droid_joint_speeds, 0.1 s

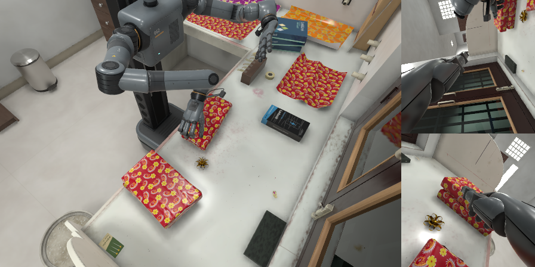R joints 88 74 -88 111 -121 109 -47, 515 -305 967, 14 -22 -97, 15 -96 24, 0, tips 66 95 80, 27 81 105, 6 85 111, -16 79 105. L joints 49 54 -24 115 72 -42 -55, 657 62 1186, 87 -26 -42, 16 96 -24, 27, tips 58 -103 74, 33 -140 100, 6 -153 101, -22 -144 97. Torso joints 613. Camera 837 -724 1759, -32 45 -84, 81 58 0

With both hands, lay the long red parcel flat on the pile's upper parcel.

[0.00, 0.00, 0.00, -0.01, 0.00, 0.00, 0.00, 1.00, 0.000, 0.000, 0.000, 0.000, 0.000, 0.000, 0.000, 0.000, 0.000, 0.000, 0.000, 0.000, -0.32, 0.15, 0.01, 0.09, 0.88, -0.88, 0.14, 0.72, 0.000, 0.000, 0.000, 0.000, 0.000, 0.000, 0.000, 0.000, 0.000, 0.000, 0.000, 0.000, -0.001]
